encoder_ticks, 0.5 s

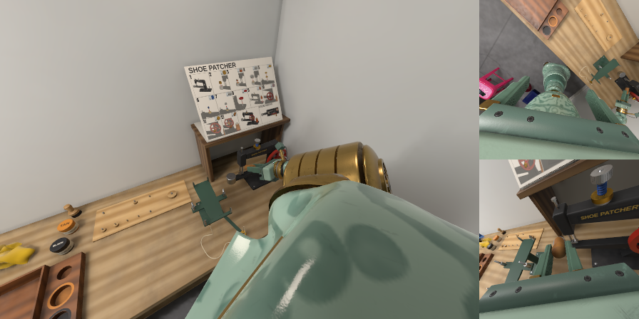R joints -32 6 54 125 85 -59 -10, 276 -511 976, 88 -11 -46, -23 -95 -22, 24. L joints 139 12 -100 77 -91 125 -160, 410 38 1367, 0 0 -100, 0 -100 0, 110. Torso joints 406. Base. Head -60 42. Camera 86 -73 1450, 37 -64 -67, -87 -50 0
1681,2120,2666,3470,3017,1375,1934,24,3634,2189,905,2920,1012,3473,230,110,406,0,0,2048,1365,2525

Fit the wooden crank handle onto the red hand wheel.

1688,2039,2797,3277,3361,1433,1660,14,3633,2189,905,2920,1012,3472,230,110,406,0,0,2048,1366,2525
